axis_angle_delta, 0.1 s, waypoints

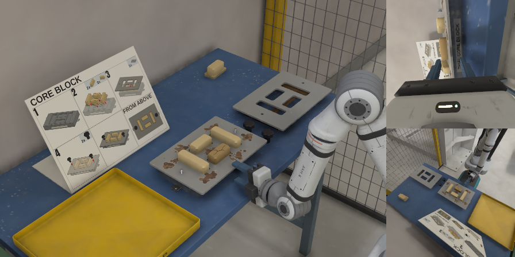R 572 48 51, 95 -26 -19, -19 1 -98, 47. Base. Camera -79 1100 1124, 49 -64 -59, -79 -61 -1

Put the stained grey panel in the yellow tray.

position: 0.6 -0.3 -0.2; rotation: -0.81 0.26 -0.53 0.2; gripper: 1.9
base: 0.0 0.0 0.0
